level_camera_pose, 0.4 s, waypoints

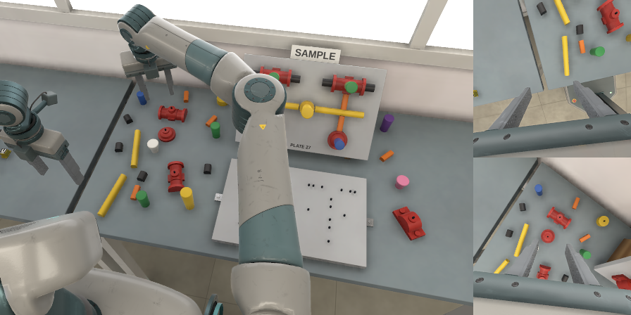R -241 757 745, -4 98 18, 97 0 26, 59. L -462 777 487, -1 100 0, 96 1 -28, 93. Base. Camera 964, -2 83 56, 100 2 0
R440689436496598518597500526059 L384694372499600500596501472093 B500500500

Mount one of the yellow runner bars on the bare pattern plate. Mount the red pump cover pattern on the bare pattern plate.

R437712437493598520595500532037 L399715371500600500595500468033
